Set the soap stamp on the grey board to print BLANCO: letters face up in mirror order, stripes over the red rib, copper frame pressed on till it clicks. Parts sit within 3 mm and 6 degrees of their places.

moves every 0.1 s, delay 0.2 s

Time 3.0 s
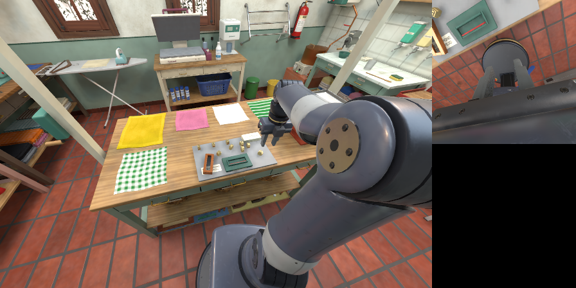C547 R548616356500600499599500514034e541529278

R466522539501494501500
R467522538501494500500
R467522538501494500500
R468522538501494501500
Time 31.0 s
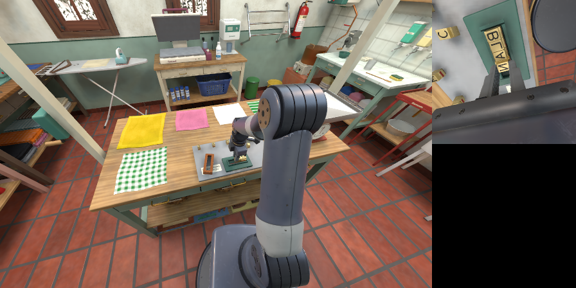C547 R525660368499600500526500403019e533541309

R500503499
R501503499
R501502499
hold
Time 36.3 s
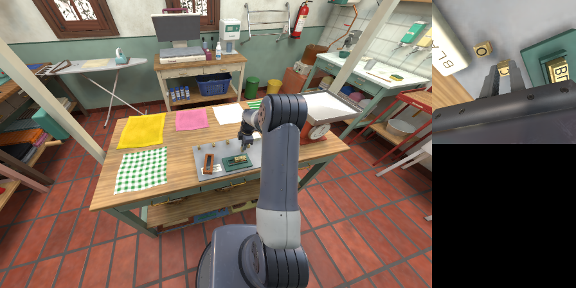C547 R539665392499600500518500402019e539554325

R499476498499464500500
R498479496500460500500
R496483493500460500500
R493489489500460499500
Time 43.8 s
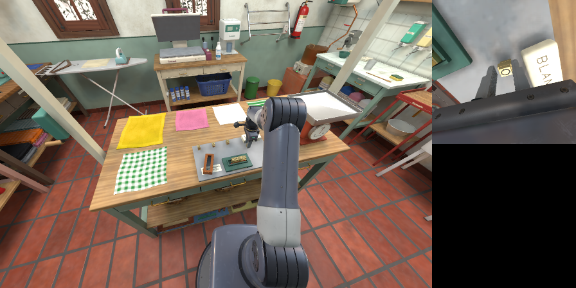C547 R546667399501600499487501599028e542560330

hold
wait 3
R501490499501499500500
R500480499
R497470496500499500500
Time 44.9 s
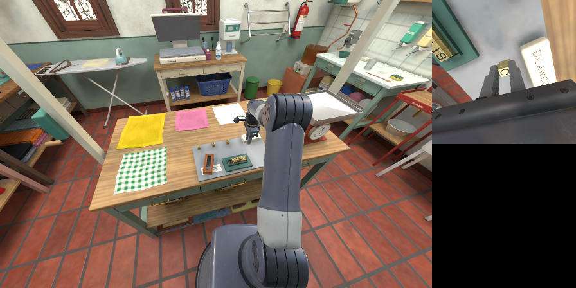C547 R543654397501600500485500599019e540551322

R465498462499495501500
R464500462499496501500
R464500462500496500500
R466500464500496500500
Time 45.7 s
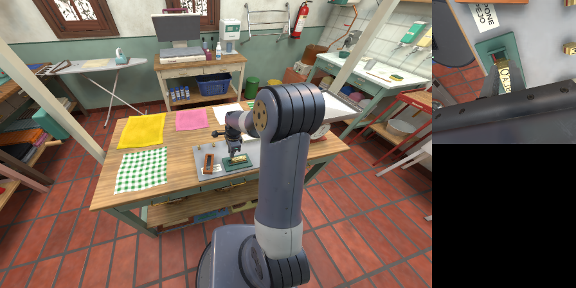C547 R515654367501600500474500597019e529539305

hold
hold
hold
hold
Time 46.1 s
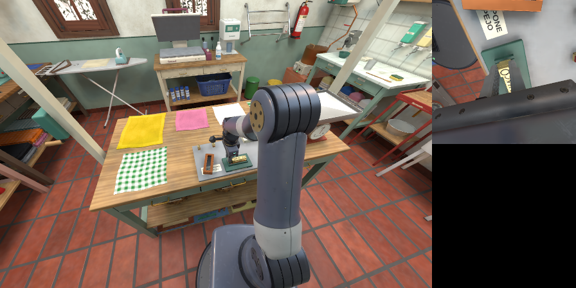C547 R515657365500600500474500596019e529540306

hold
R501499500
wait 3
R504503500
R507506500
R506506500
R502504500
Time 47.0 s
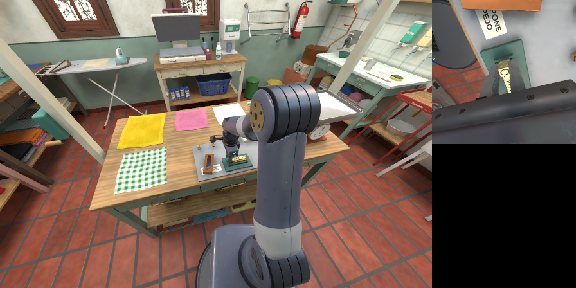C547 R516658366500600500474500596019e529540307

R500503500
R500503500
R500503500
R500503500
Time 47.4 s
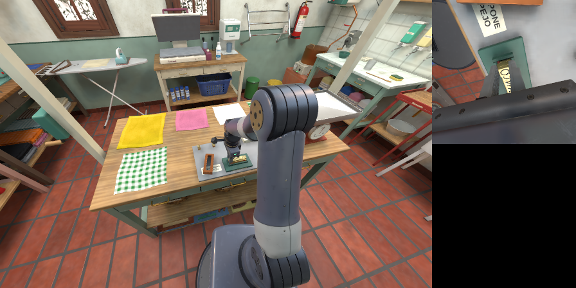C547 R517661366500600500474500596019e529541308

R500503500
R501503500
hold
hold
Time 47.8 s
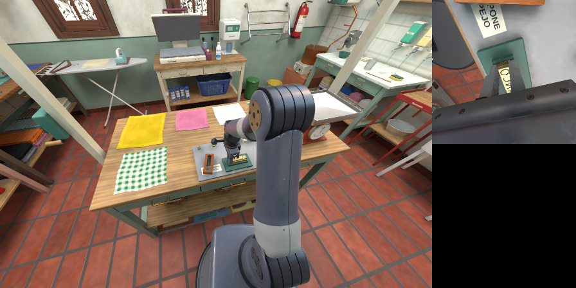C547 R516662366500600499474501596019e529542310

R500501500500500500510
hold
R501500499
hold
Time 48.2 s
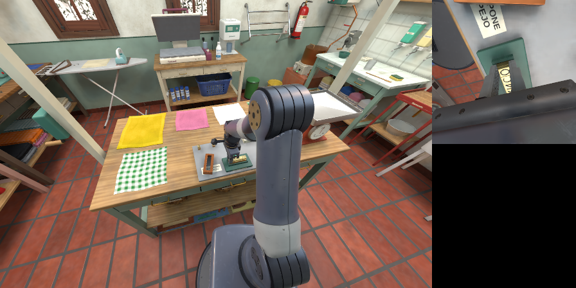C547 R516663366500600499474501596028e528542310

R500494499501499500539
R498485499500496500500
R491483499500487500500
R479488499500474500500
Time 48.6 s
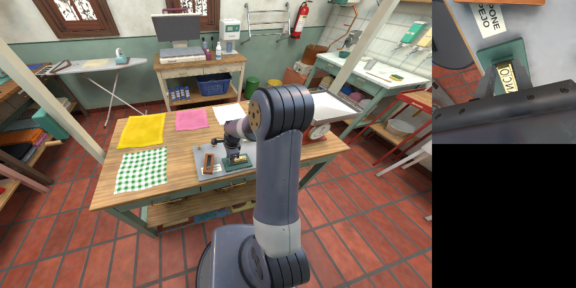C547 R516661366500600500472500596042e529541308

R472494498500465499500
R471497499500461499500
R473499499500461500500
R474500499500461501500
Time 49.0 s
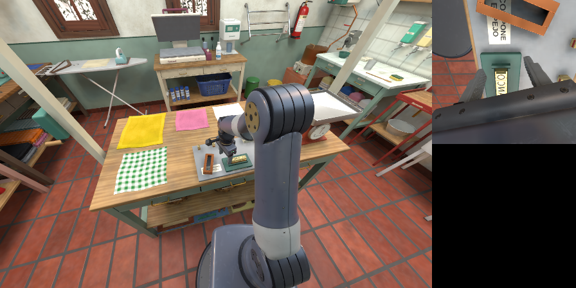C547 R507656366501600500436501577068e524541306

R473499499500462501500
R470499499500464500500
R473504499500471500500
R482511499500483500500
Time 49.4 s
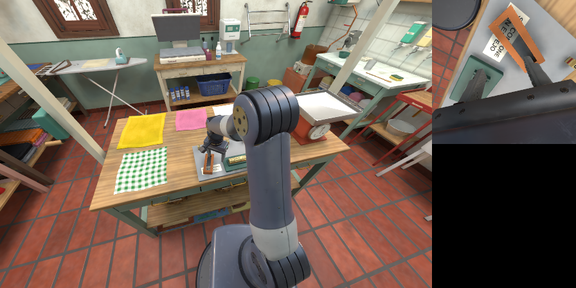C547 R495656365501600500404501529068e518542307

R491510499501493501500
R498505499
hold
hold
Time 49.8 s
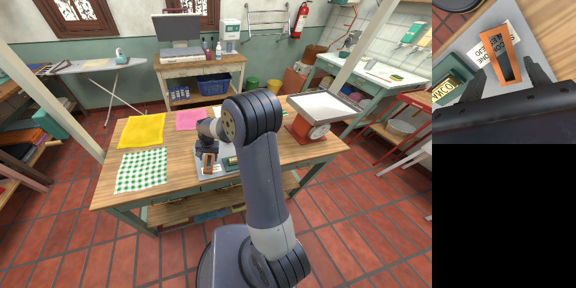C547 R488660365501600501400501506068e515545308

hold
R501506499
R502513500
R502516500
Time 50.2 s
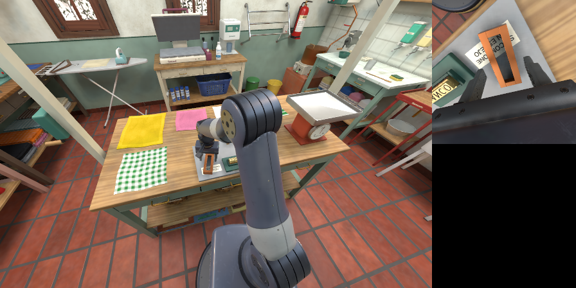C547 R488661365500600501400500506068e515545309

R502516500
R502514499
R501512499500500500493
R501507499
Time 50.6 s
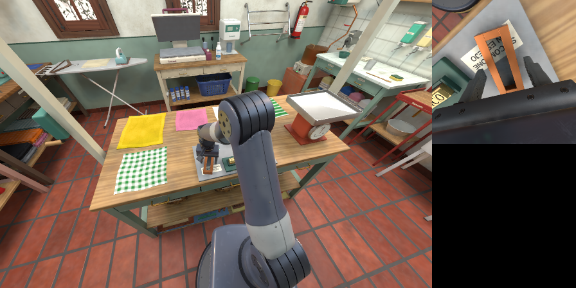C547 R488668365500600501400500506068e514548313

R501503499
R501500499
hold
R501499499500500500469
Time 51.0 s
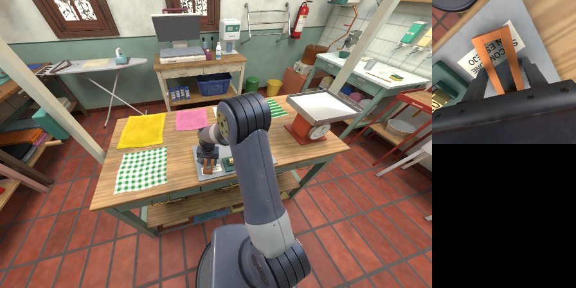C547 R488671365500600501400500506061e513549314

hold
hold
hold
hold
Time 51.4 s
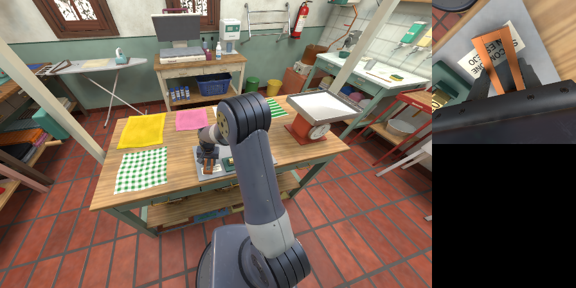C547 R488671365500600501400500506049e513549314

hold
R501489499
R501479499500502500500
R505469500500508500500
R512465500500517500500
R525474501500527500500
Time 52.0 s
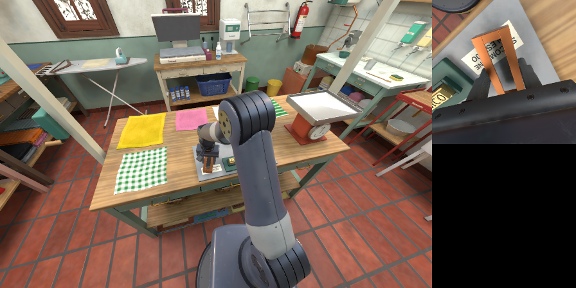C547 R489663365501600500401501511049e515546310

R537488502500534500500
R541496503500537500500
R540498502500538500500
R540499502500538500500
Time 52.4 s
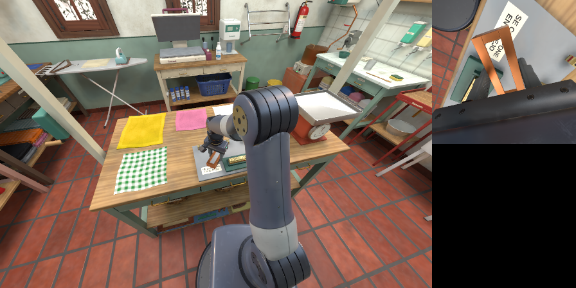C547 R502657366501600500417501556049e523541307

R540499502501537500500
R541500502500534500500
R539502502500528500500
R528508502500517500500
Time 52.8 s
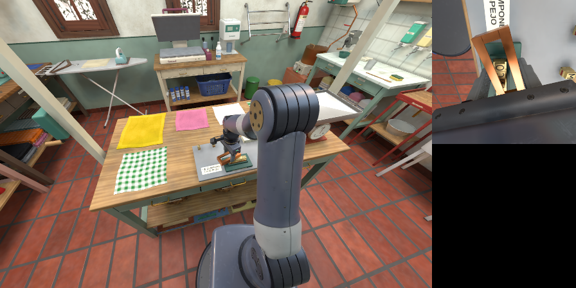C547 R519657368500600500459500591049e531540307

R514512500500507500500
R505509499
hold
hold
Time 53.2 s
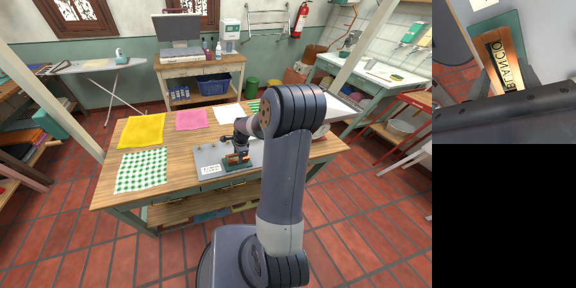C547 R527661368500600499475501597049e534542310

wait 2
R500501500
R501504501
R501505500
R501503499
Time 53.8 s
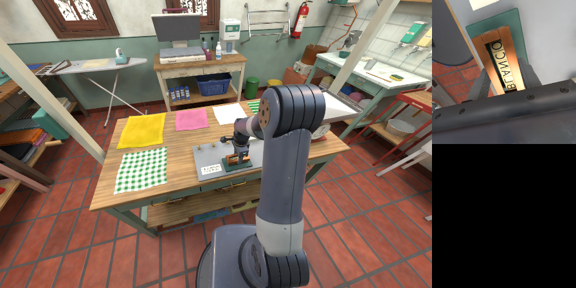C547 R527662369500600499474501597049e534543311

R500502499
R500503499
R500503499
R501503499
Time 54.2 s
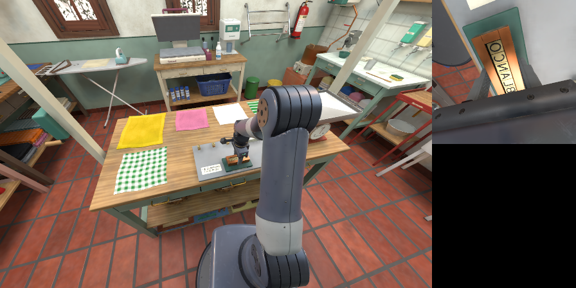C547 R527664369500600499474501597049e533544312

R501502499
R501502499
hold
R500500499
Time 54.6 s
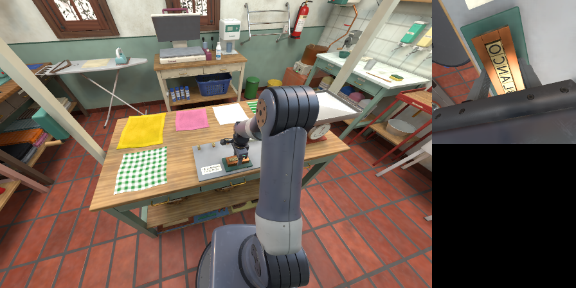C547 R527666369501600500474501597049e533544313

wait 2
R500503499
R500505499
R500508499
R500511499
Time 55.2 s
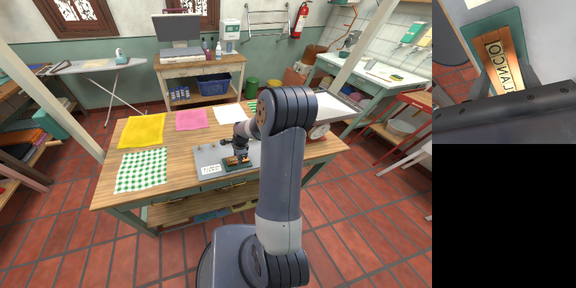C547 R527666369501600500474501597049e533544314

R500514499
R500516499
R500516499
R500516500500501500500
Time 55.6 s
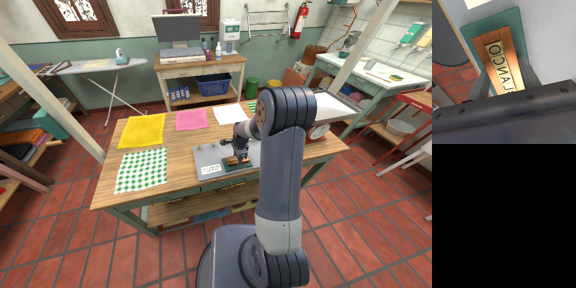C547 R527667370501600500474500597049e533545315

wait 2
R500513500
R500510499
R500507499
R500503499
R500500500
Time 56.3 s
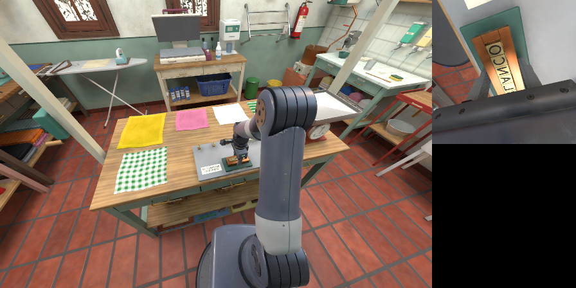C547 R527667369501600500474500597049e533544314

R500498500
R500497500
hold
hold
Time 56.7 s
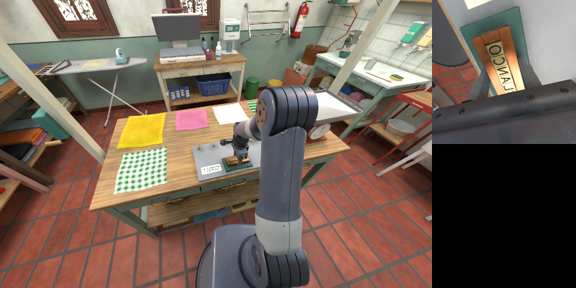C547 R527666369501600500474500597049e533544313

R500498500500501500520
hold
hold
hold
hold
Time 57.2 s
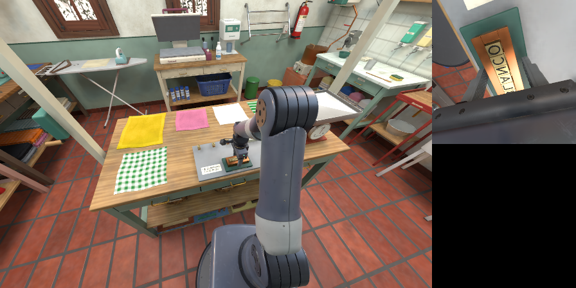C547 R527666369501600500475500597069e533544313

hold
R501494499
R501483498
R501470499
R500459499
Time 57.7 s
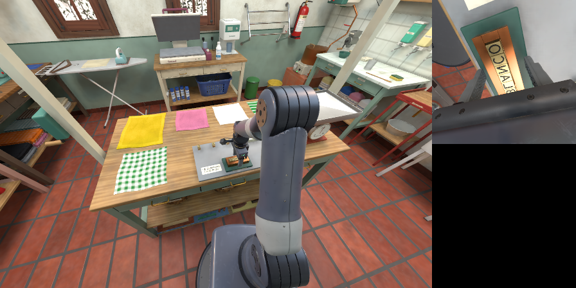C547 R527663369501600500475501597069e533543311

R500453499
R500451499
R500457499
R500468499
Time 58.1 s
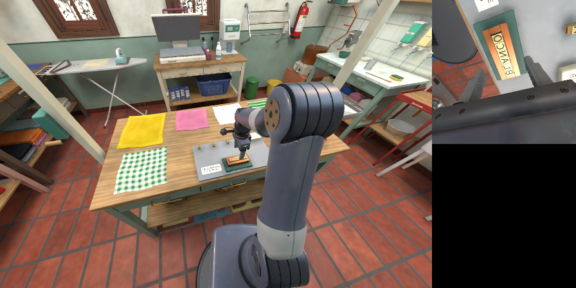C547 R527644369501600500475500597069e535536300

R501481499
R501491499
hold
hold
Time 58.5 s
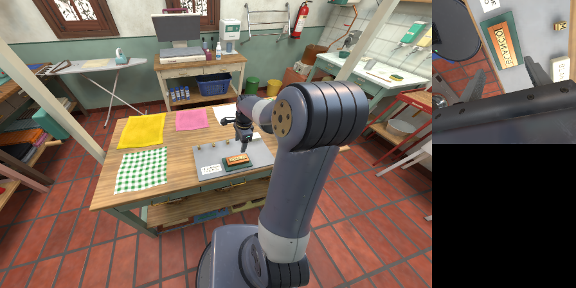C547 R527634369501600500475500597069e535534295

hold
hold
hold
hold
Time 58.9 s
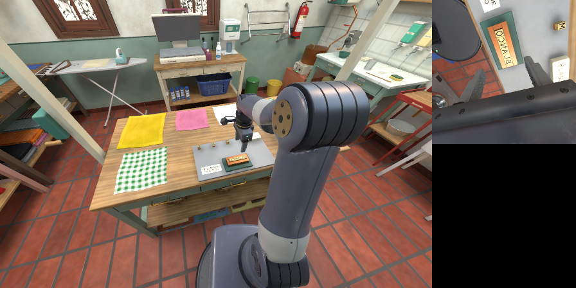C547 R527634369501600500475501597069e535534295

hold
hold
hold
hold
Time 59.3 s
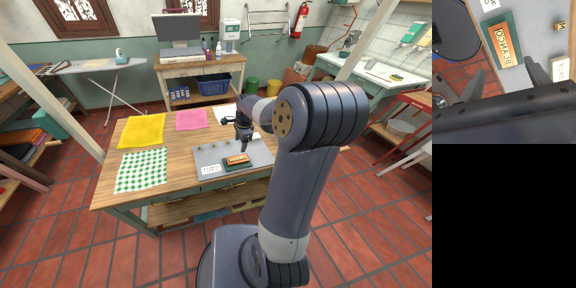C547 R527634369501600500475501597069e535534295

done
